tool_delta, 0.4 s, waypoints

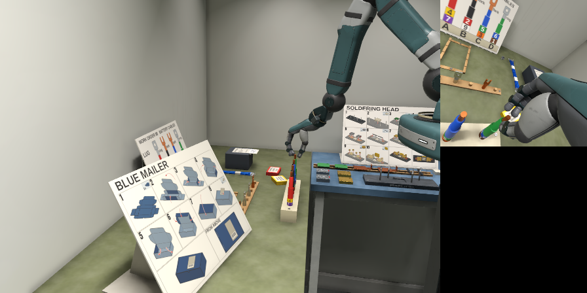R 280 360 1321, -8 100 -4, -68 -3 73, 17, tips 15 31 124, 24 63 125, 7 64 125. Base. Camera 1339, 0 25 97, 100 0 0

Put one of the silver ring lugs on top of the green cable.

R533517438500490479499t500499500i500499500m500499500 B500500500
